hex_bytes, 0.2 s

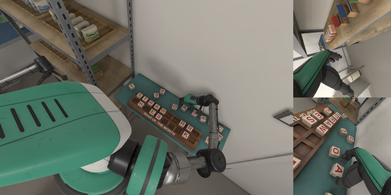R 318 840 444, 0 100 2, -77 -2 64, 48, tips 15 15 124, 24 78 126, 6 78 125, -10 40 66, -21 39 60. L -587 659 522, -69 70 -20, 1 -27 -96, 96, tips 15 12 123, 21 -106 124, 4 -106 125, -13 -107 122, -28 -104 102. Base. Camera 879, 4 85 52, 100 -5 0

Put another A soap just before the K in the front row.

8037FE84A80080080095B7F88138008007D88008007E4800800800800800800800800800800800800800000800800800800800800800800800800800800800800800800800800
